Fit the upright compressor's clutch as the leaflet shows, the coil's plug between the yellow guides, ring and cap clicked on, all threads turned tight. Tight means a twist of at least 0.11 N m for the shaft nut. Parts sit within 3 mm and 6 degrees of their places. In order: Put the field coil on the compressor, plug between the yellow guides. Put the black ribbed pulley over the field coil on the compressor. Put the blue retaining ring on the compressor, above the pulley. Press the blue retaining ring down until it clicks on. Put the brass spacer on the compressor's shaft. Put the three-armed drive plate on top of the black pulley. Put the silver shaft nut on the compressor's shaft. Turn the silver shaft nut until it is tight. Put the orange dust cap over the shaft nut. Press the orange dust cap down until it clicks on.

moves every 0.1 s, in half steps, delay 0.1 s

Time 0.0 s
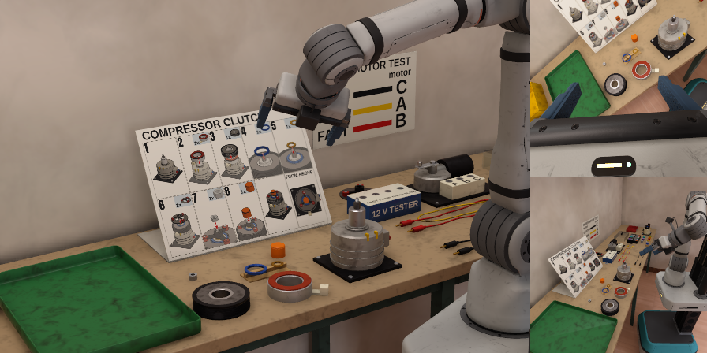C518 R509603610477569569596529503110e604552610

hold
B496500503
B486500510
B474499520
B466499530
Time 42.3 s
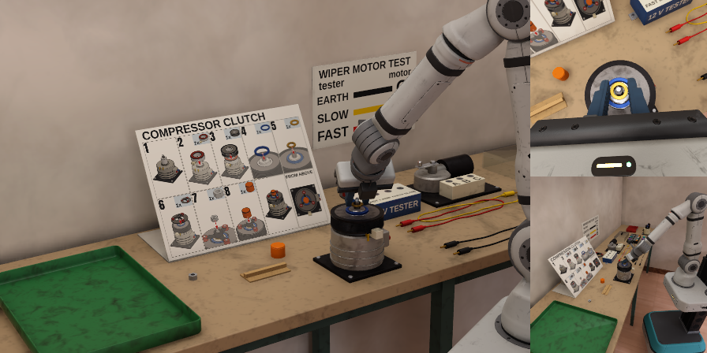C518 R543663684491575565599500514025e600553608

R500508500
hold
hold
R500508500497498500513
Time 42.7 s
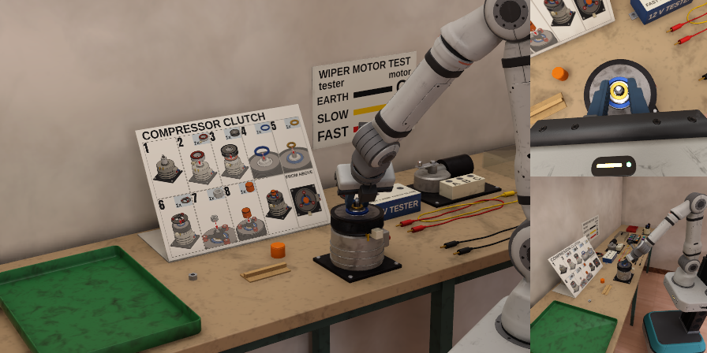C518 R543663684491575566599500514025e600553608

R500506500
R500504500
R506500499
R508490496
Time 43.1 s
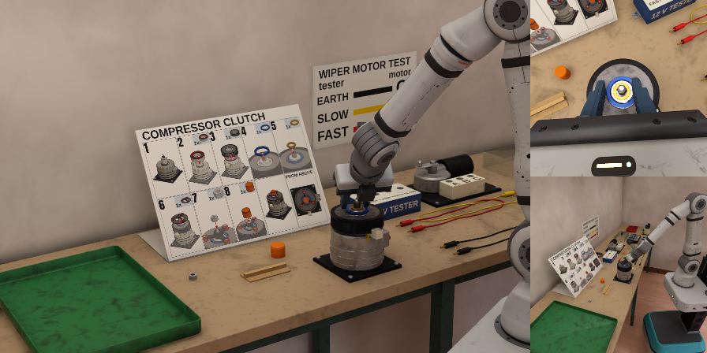C518 R543663684490575565599500515038e601553608

R505478491
R501460486
R504446485501502498500
R508440496500504497500
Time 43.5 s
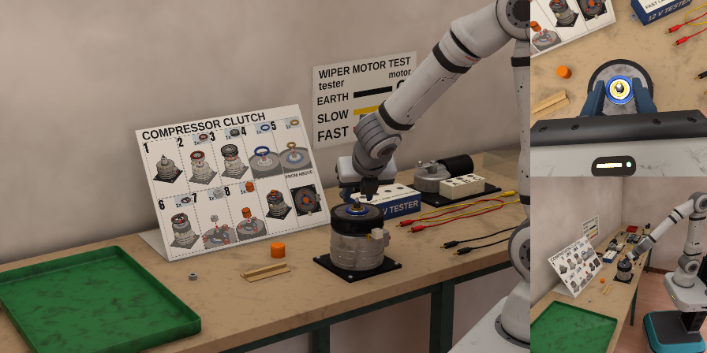C518 R543656682491575565599500514038e607552603

R513446513497506497500
R521460546494512498500
R530478574491516495500
R535500599489518494500
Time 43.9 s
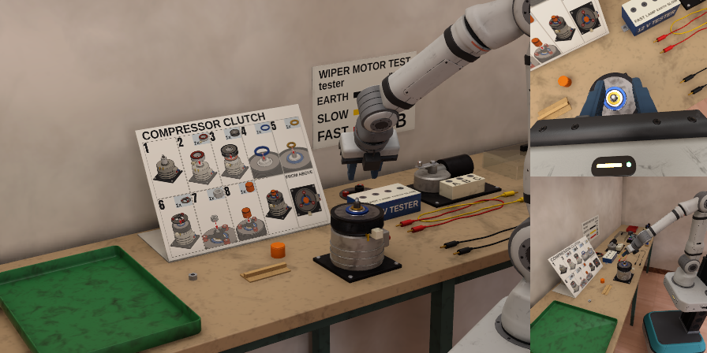C518 R548647692499579562600498505038e608552603

R539518616489520494500
R537528624489518494500
R530532626491514495500
R523536626491512498500
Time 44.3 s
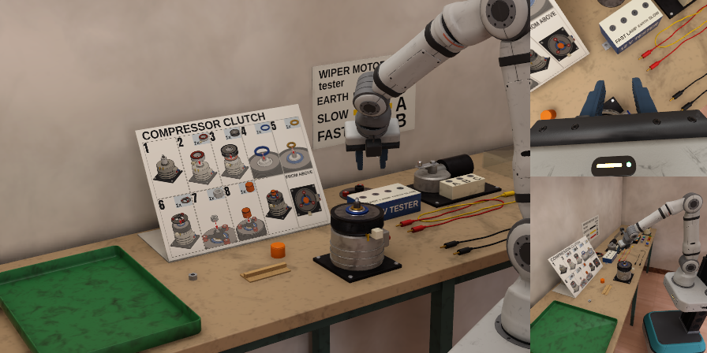C518 R555652715508583556600494495038e598556620

R519540625491510498500
R513544625492506501500
R506548624493502502500
R499550624497500503500
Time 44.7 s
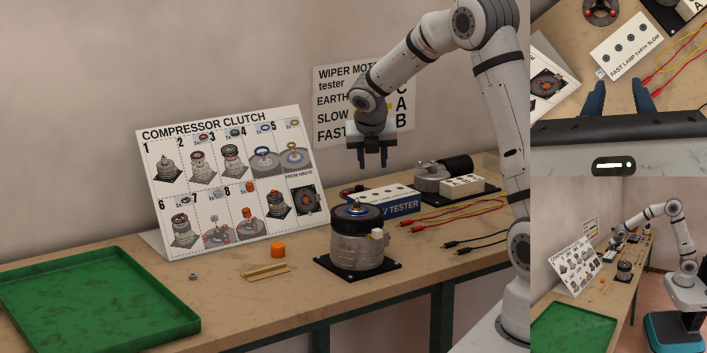C518 R558661741510586549599494490038e591565641

R493554624497498503500
R487556622499494504500
R484558619501492506500
R480556608502492507500
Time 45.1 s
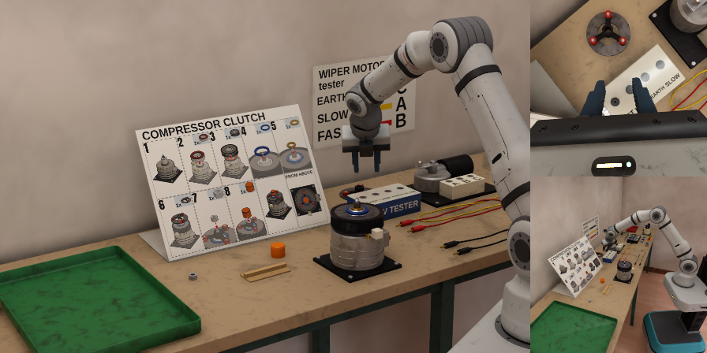C518 R556672766506588548600497493038e586581662

R480552593503494505500
R485542571505494504500
R489530548
R492516525503498503500
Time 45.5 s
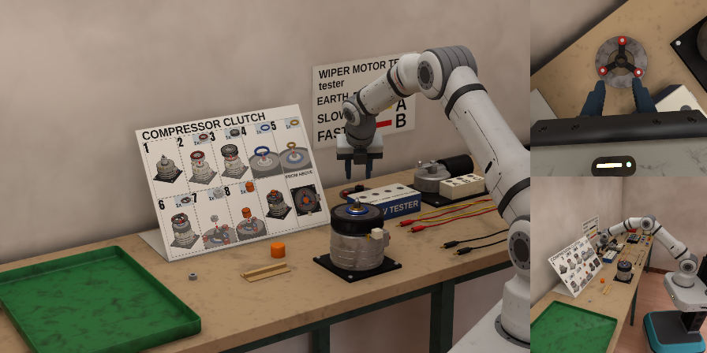C518 R553681782502587549600499497038e584595673

R495506509
R499500502
hold
hold
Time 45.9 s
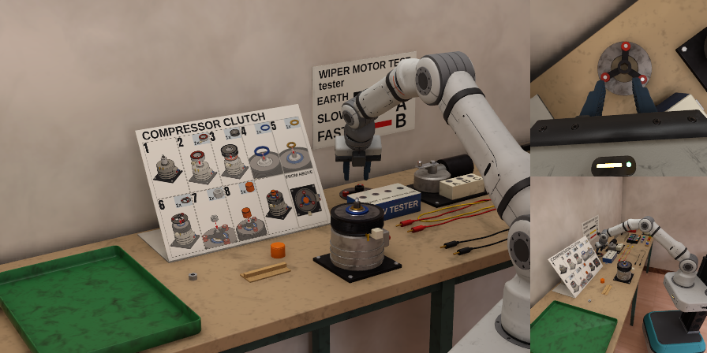C518 R553682783501587550600500497038e584596674

hold
R502504507500504500500
R506512515500508500500
R510522526500514500500
R513528534500518500500
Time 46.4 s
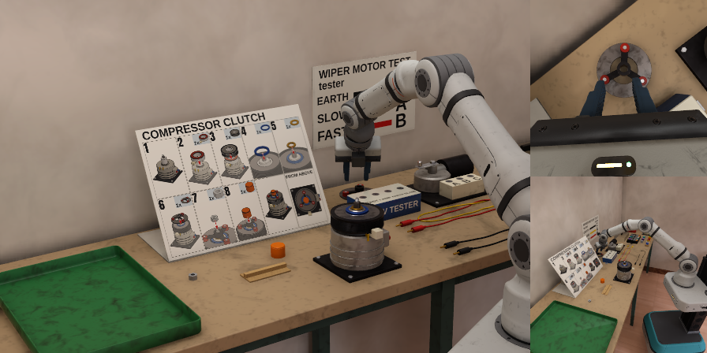C518 R554683785503587550600500493038e583600677

R512530533500516500500
R510528529501510498500
R506520521
R504514514500502500500
